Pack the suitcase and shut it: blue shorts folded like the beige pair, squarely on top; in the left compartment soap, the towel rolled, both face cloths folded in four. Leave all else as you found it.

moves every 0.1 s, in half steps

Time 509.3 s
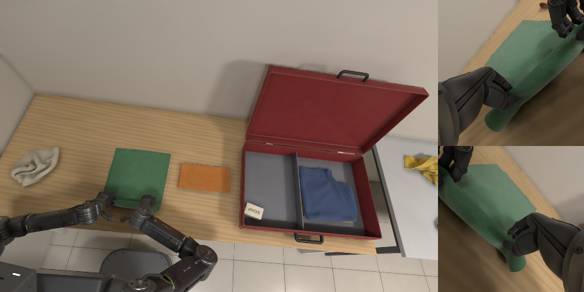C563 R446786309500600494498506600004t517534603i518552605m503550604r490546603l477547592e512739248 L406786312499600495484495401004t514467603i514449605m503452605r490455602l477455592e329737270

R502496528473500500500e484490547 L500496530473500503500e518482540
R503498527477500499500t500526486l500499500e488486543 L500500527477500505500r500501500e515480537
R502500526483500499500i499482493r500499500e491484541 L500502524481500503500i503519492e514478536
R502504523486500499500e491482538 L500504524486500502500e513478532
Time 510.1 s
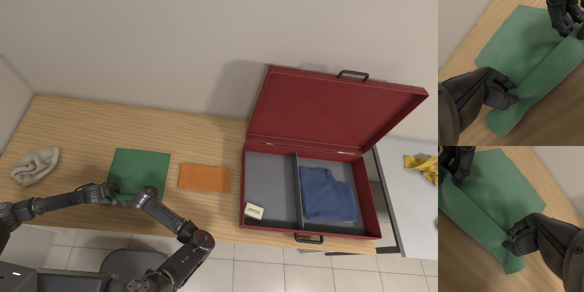C563 R447787317501597474498526597004t517533603i518551605m504549605r490545603l477546592e509735261 L406787320496597474484474405003t514467604i519450605m503452605r489456602l477455592e333731281

R502500514514500501500t496495500i499503500m500506500r500509500l499509500 L500502511514500498500t499505500i498496499m501494500r500488500l499491500e497500500
R501500510521500499500t496489501i499506500m500508501r500513500l500510500 L498502510521500497500t499511501i499493500m501492501r500491500l500488500
R501500507523500501500t495488501i499506500m500507501r500509500l500508500 L500500508523500498500t499512501i499493500m500493500r500492500
R501500507523500501500t497489501m500505501l501505500 L500498508524500497500t499511501i499494500m500495500l501494500
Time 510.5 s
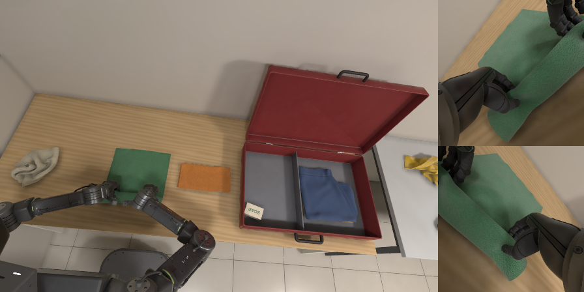C563 R447787319501599483498517598019t513524604i518556605m504556605r490556603l477556592e510735260 L406787322497599483484483403019t513476604i518444605m504444606r489446602l476443592e332731280

R501498507525500501500t499494500i500503500m500503500r500503500l500505500 L501496507524500497500t500505500i500497500r500496500l500496500
R500496506527500500500t500492500i500507500m500507500r500508500l500509500 L500496506526500495500t500507500i500494500m500494500r500492500l500492500
R498494504528500501500i500508500m500507500r500508500l500509500 L501496504528500496500t500507500i500493500m500493500r500491500l500491500
R498494504528500501500i500506500m500506500 L501494504528500496500t500506500
